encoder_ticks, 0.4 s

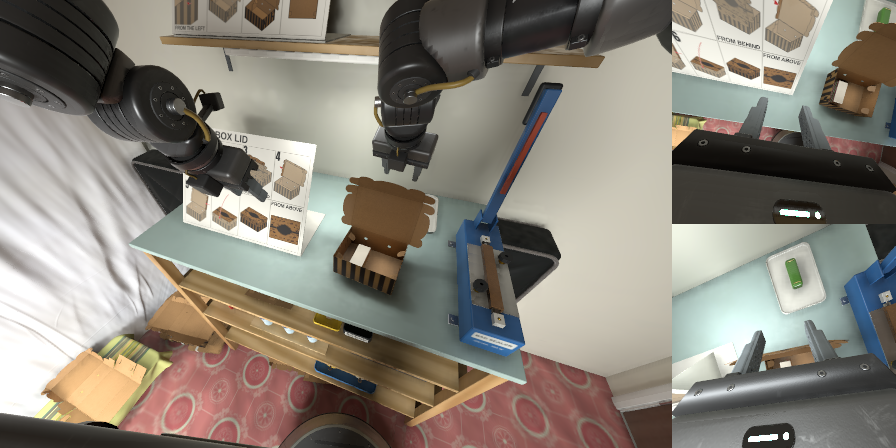R joints 133 1 -122 93 -68 12 18, 610 -96 235, 48 -18 -86, -37 -93 -1, 56. L joints 142 38 -111 134 -66 8 -8, 472 210 255, 49 -13 -86, -26 -97 0, 45. Torso joints 737. Base. Camera 131 10 512, 72 7 -69, 10 -100 0
3565,2064,657,3107,1275,2188,2256,56,3662,2484,787,3574,1302,2135,1953,45,737,0,0,2048

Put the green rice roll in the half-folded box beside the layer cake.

3443,2114,589,2967,1341,2133,2073,56,3662,2483,787,3572,1302,2136,1952,45,736,0,0,2048
